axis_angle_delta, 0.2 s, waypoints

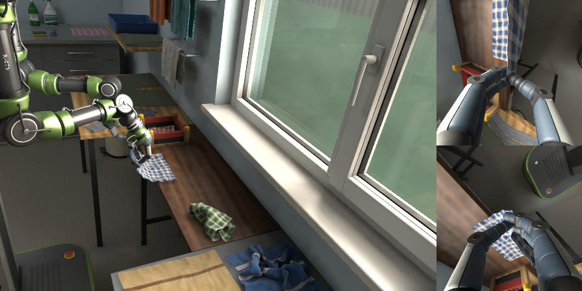R 442 -105 106, 0 0 -100, -86 50 0, 0, tips 0 0 143, 12 -1 144, -12 8 147. L 445 92 116, 56 0 -83, -83 0 -56, 0, tips 0 3 144, 12 -3 146, -12 -4 146. Base. Camera 183 -1211 822, 41 77 -48, 90 -42 10

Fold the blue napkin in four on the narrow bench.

right position: -0.2 -0.1 0.0; rotation: -0.89 0.43 -0.14 0.2; gripper: 0.0; thumb: 0.0 2.6 -1.9; index: 0.0 -1.9 -1.2; middle: 0.0 -2.8 -1.5
left position: -0.2 0.1 0.0; rotation: 0.75 0.66 -0.07 0.1; gripper: 0.0; thumb: 0.0 -2.9 -2.0; index: 0.0 2.4 -1.5; middle: 0.0 2.5 -1.4
base: 0.0 0.0 0.0
